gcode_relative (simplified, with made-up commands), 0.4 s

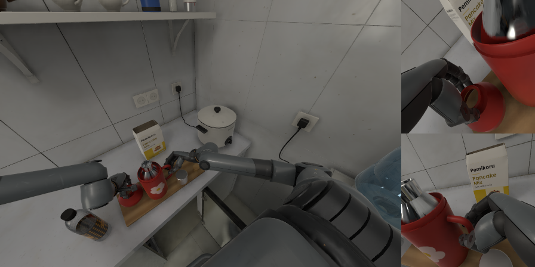R 511 -98 119, -10 78 -61, 99 12 -1, 14, tips 17 32 124, 25 62 125, 6 62 125, -14 62 121. L 526 97 90, 1 0 -100, -99 13 -1, 44, tips 16 -17 123, 26 -77 125, 6 -78 125, -15 -71 121. Base. Camera 121 -43 677, 64 -38 -67, -51 -86 0

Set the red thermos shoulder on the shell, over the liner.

T1 G91 G1 X0.0 Y0.0 Z0.0 A0.0 B0.0 C0.0 S13.8
T2 G91 G1 X-0.3 Y10.8 Z40.7 A0.0 B0.0 C9.0 S28.7
T2 M100 (thumb) 0.8 1.1 1.0
T2 M100 (middle) 0.0 -1.1 0.2
